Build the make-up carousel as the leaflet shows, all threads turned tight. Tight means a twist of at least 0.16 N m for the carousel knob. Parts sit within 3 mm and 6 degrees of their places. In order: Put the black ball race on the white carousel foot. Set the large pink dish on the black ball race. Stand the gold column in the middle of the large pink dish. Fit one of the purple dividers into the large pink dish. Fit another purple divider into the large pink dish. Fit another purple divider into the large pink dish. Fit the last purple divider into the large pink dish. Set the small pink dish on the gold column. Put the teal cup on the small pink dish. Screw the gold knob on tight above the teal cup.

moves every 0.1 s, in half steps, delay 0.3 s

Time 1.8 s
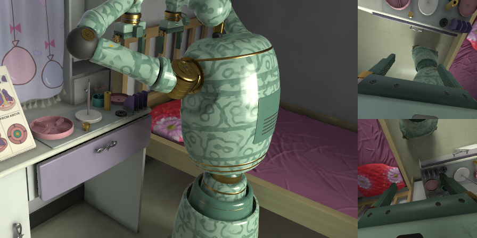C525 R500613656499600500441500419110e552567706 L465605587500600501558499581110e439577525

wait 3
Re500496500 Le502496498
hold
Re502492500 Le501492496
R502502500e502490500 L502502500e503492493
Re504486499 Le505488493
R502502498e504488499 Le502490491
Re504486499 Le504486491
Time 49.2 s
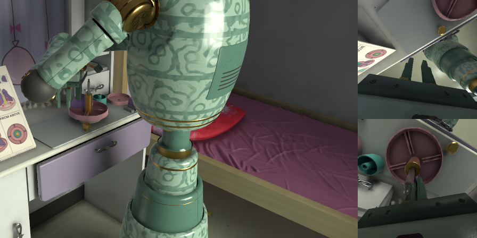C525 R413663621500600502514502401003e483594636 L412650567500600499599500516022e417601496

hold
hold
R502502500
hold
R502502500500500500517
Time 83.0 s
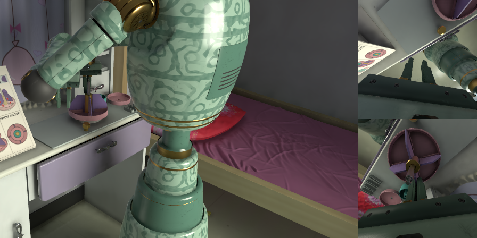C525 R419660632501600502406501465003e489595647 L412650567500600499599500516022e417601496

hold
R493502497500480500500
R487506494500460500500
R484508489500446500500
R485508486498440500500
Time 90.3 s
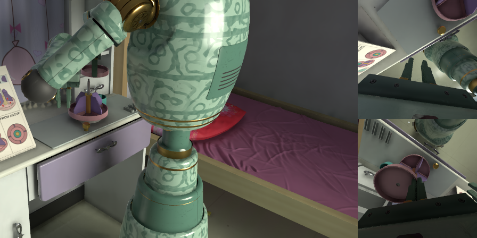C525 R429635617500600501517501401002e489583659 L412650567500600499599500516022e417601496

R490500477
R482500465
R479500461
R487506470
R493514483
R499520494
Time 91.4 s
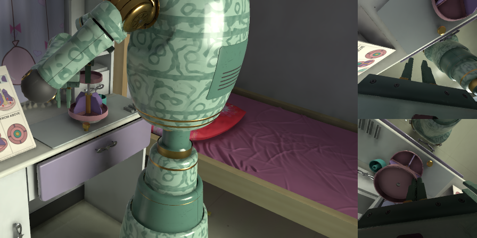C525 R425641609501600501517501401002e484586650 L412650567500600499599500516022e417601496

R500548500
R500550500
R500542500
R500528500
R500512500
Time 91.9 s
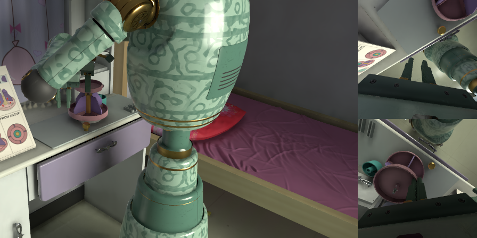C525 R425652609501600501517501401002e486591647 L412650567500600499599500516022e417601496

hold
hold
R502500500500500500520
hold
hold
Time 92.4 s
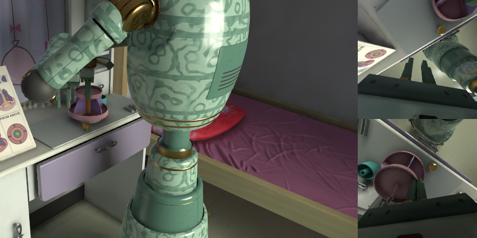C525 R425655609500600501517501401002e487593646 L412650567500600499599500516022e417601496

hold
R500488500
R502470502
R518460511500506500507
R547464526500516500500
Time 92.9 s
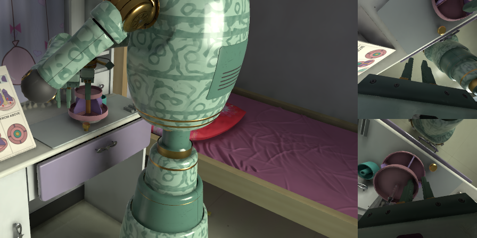C525 R425655609500600501517501401022e487592646 L412650567500600499599500516022e417601496

R554474551500530500513
R532482580500544500500e544492555
R507488598500550498513
R490490603502550498500
R482494605502552500514
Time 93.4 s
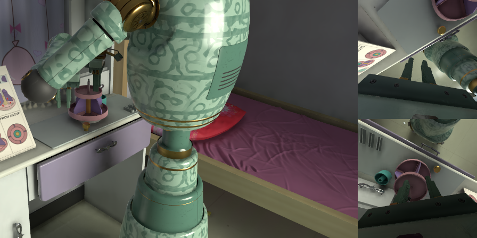C525 R433647620500600501496501400042e495589659 L412650567500600499599500516022e417601496

R480502603500556500500
R481522597500552500509
R482548584502542502500
R487570563502528502500
R493582540
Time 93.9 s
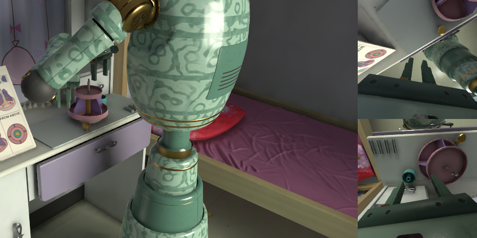C525 R429647647501600501449501414078e499586665 L412650567500600499599500516022e417601496

R497578519
R499560506
R500534500
R502514498
hold
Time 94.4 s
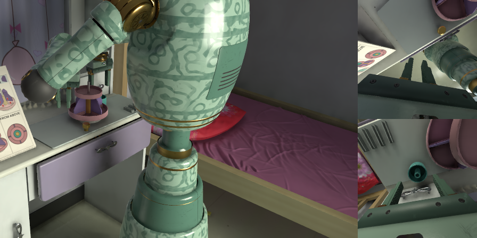C525 R427666658501600501439501421078e497591659 L412650567500600499599500516022e417601496

hold
R500500500
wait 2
R502512498
R504528497
R504538497
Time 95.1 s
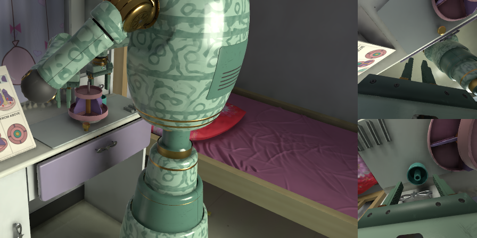C525 R427668657501600501439501421078e497592658 L412650567500600499599500516022e417601496

R502538500
R502532500
R502522500
R500510500
hold
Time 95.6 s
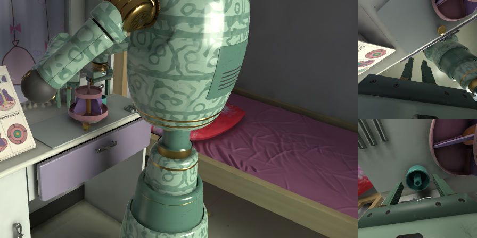C525 R428676657501600501439502421078e495595654 L412650567500600499599500516022e417601496

R500500500
R500500500500502500480
hold
R502498500500500500500
R502498500
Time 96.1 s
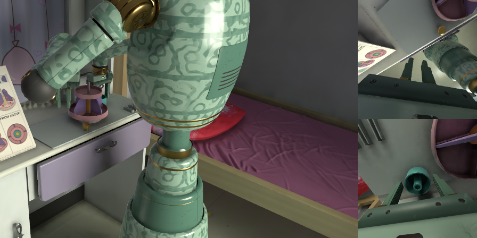C525 R428678657501600502439502421078e495595653 L412650567500600499599500516022e417601496

R500496500
R500482498500500500495
R500464498
R501440494
R500422488
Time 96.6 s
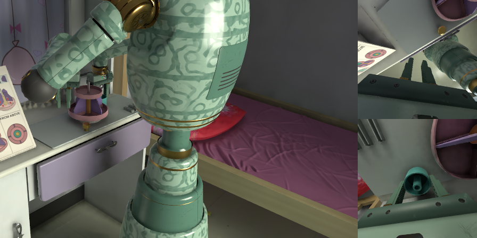C525 R428678657501600501439502421061e495595654 L412650567500600499599500516022e417601496

R497412480
R495410470
R495412460
R496416452e487466517
R494422442
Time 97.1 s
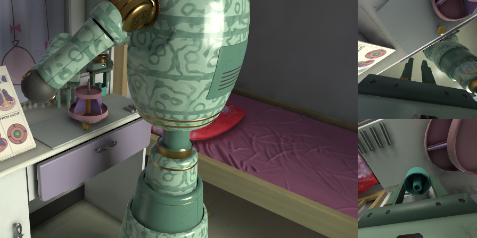C525 R427659654500600502439501421061e498590662 L412650567500600499599500516022e417601496

R491428437
R492438432
R493446438
R494460452
R496474468
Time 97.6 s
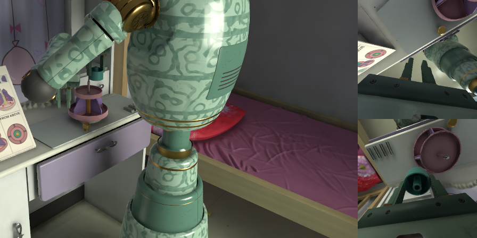C525 R425638640500600502439502421061e493582663 L412650567500600499599500516022e417601496

R499488482
hold
hold
hold
R497500480
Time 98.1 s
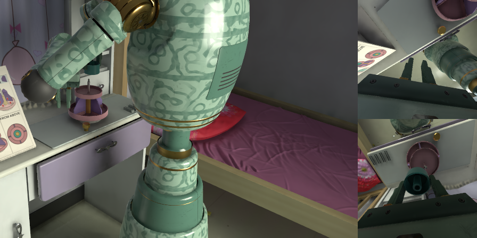C525 R424631630500600502439502421061e489579662 L412650567500600499599500516022e417601496

R493500461
R493506459
R496514468498500500500
R499520482
R501522496
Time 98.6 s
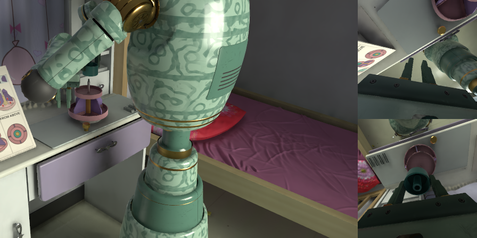C525 R423632624500600502439502421061e486579659 L412650567500600499599500516022e417601496

R502522500
R502522500
R500526500
R500534500
R500542500
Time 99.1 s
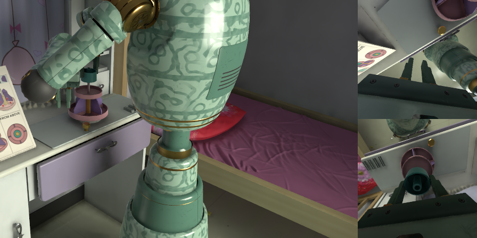C525 R423638622500600501439501421061e487582656 L412650567500600499599500516022e417601496

R502548500
R502540500
R502526500
R500512500
hold
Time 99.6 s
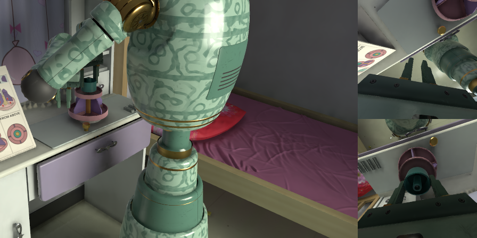C525 R423649622501600501439501421061e488588653 L412650567500600499599500516022e417601496

hold
hold
hold
R502500500500500500519 L508510511500498500503
R502496500 L515520526500496500508
R500480500 L524534543500494500500
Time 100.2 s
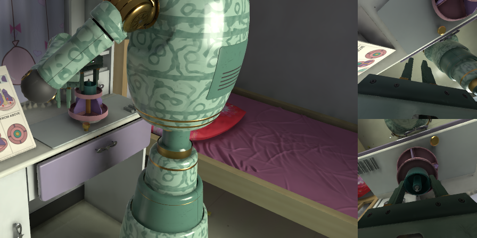C525 R423651622500600501439501421061e488589653 L412650567500600499599500516022e417601496

R504460501 L532544555500490500506
R529452505 L537552562500490500500
R559454512 L538552566500490502505
R583468522e557494559 L538550564500490502500
R595482532e572498560 L532544557502492502500
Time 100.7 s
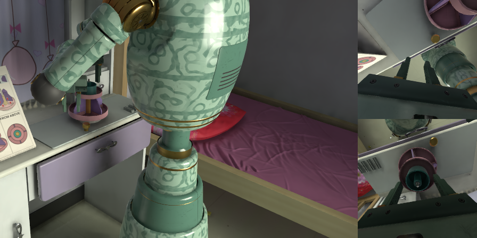C525 R425644622500600501439501421080e489586657 L419660579501600498597500523036e422608508

R595488544e581496559 L524534543502494500500
R593490555 L515522528502496500500
R588490562 L509510515
R584490564 L505502503500500500503
R580490563 L500500500
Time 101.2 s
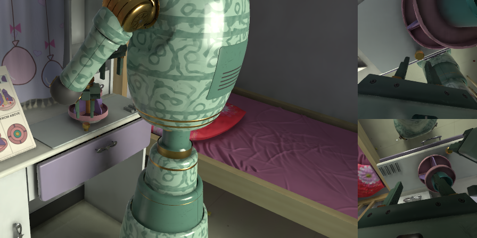C525 R448638632499600501439500421080e509584673 L426671592500600499596500529041e429612521

R573490558502500498500
R557492545
R538496530
R519498515
hold
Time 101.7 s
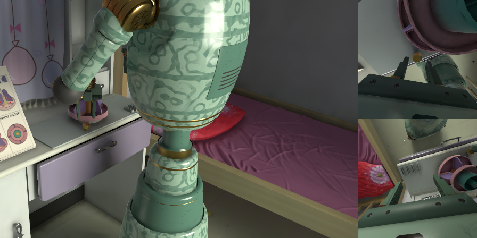C525 R468636648500600501439501421080e532578682 L427671592500600499596500529044e429612521

hold
hold
L500512498
L500526498
L502534498
L502536498
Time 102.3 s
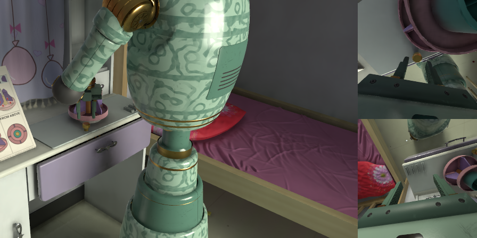C525 R470636650501600501439501421080e534577683 L426672592500600499596500529044e430612521

L500532500502498502500
L500522500
L500510500
L500504500500500500460
L500500500500500500460
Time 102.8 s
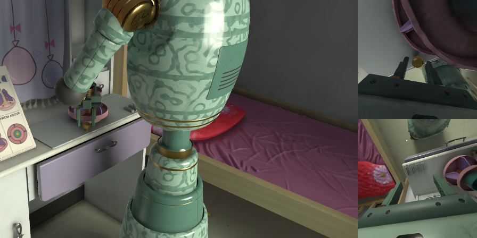C525 R470636650501600501439501421080e534577683 L426680592500600499595500530044e432614522

L500498500500500500471
hold
L502496500
L502480500
L500462500
L499438504
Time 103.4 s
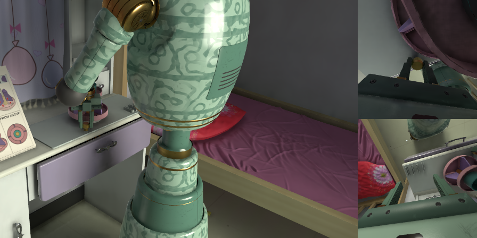C525 R470636650501600501439501421080e534577683 L426681592500600499595500530028e432614522

L499420508
L499408516
L496406525498498500500
L497418531498484498500
L496432533500466498500
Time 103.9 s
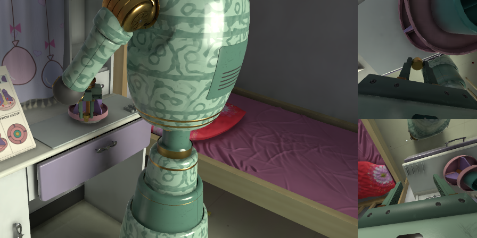C525 R470636650501600501439501421080e534577683 L426666594500600500595500530028e428611522

L496446533500448500500
L497456531498436500500
L498460533498430500500
L496462535500430500500e492478538
L495464540502430500500e497478539
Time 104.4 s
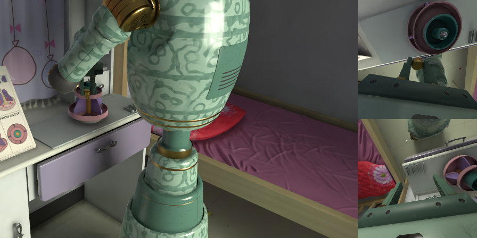C525 R470636650501600501439501421080e534577683 L425648602500600499582501557028e423605533

L495468541500430500500e497476541
L495472541500432500500e497474541
L497476539500440500500e501476538
L497482529500454500500
L497488519500470502500
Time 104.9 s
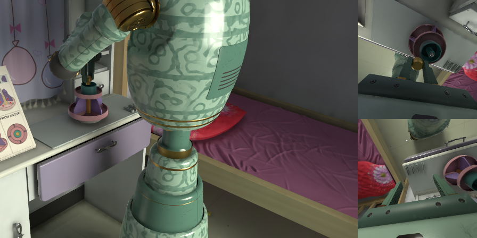C525 R470636650501600501439501421080e534577683 L424638613500600499531501595028e422598544

L500494510502484502500
hold
hold
hold
L497502507
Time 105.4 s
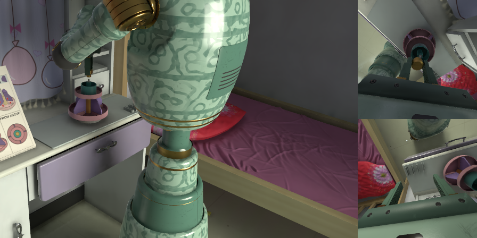C525 R470636650501600501439501421080e534577683 L423635619500600499500501600028e422595548

L497508515
L498512513
L501516504500500500500
L500518500
L500516498
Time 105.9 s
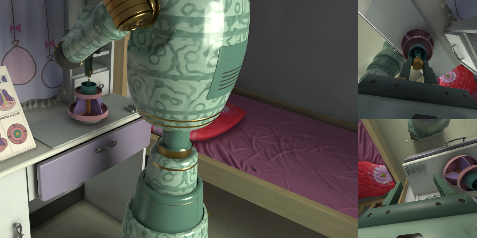C525 R470636650501600501439501421080e534577683 L423637621500600499500501600028e423595550

L500510500
hold
hold
hold
L500502500
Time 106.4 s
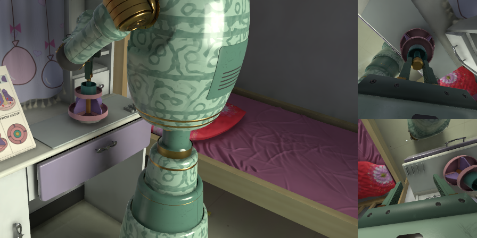C525 R470635650501600501439501421080e534577683 L423640621500600499500501600028e424596550

L500504500
hold
hold
L500504500500546500500
L500504500500592500500
L500504500500612500500
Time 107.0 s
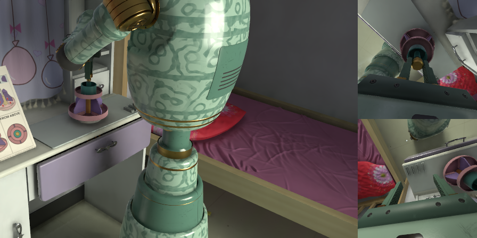C525 R470635650501600501439501421080e534577683 L423640621500600499500501600028e424596550

L500504500500614500500e502504500
L500504500500612500500
L500504500502614500500
L500504500502614500500
L500504500500614500500
